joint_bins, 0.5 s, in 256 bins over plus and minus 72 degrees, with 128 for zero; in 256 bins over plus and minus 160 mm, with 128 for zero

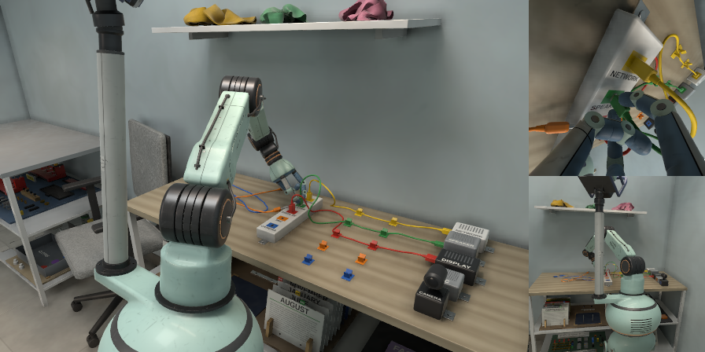R joints -26 47 75 -40 76 137, 515 108 58, -3 -64 -77, 0 -77 64, 22, tips 0 29 102, 13 4 146, -14 4 145. Torso joints 228. Base. Camera -486 -518 622, 73 57 -37, 60 -80 -3

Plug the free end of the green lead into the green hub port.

129 132 120 133 135 119 13 128 128 128 128 128 128 128 128 128 128 128 128 128
